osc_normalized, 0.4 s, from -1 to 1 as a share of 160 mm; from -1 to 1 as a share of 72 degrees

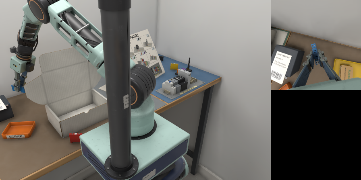R 705 183 87, 34 23 -91, 51 -86 -3, 15. Base. Camera -419 376 617, 67 -56 -49, -65 -76 0

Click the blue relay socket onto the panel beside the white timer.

[-0.253, -0.369, 0.316, 0.008, 0.027, -0.073, 0.89, 0.000, 0.000, 0.000]
